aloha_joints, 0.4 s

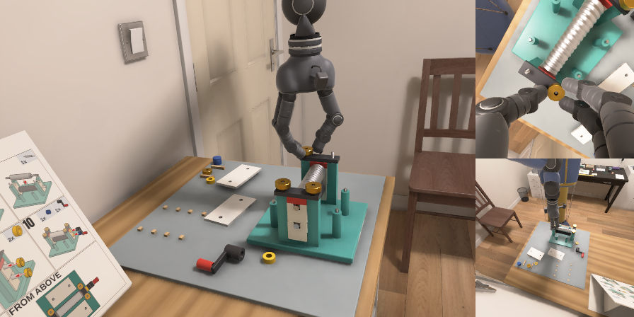R joints 106 32 -109 114 -75 9 160, 688 -115 147, -1 0 -100, 98 18 -1, 18, tips 0 -22 177, 15 19 178, -15 17 178. Torso joints 717. Camera 778 612 429, 7 -92 -38, -100 -4 -8
[1.858, 0.562, -1.906, 1.983, -1.313, 0.152, 2.794, 0.12, 0.000, -0.022, 0.177, 0.015, 0.019, 0.178, -0.015, 0.017, 0.178, 0.717]

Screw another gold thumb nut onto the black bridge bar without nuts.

[1.897, 0.548, -1.962, 1.985, -1.268, 0.171, 2.353, 0.15, 0.000, -0.024, 0.177, 0.015, 0.022, 0.178, -0.015, 0.020, 0.178, 0.717]
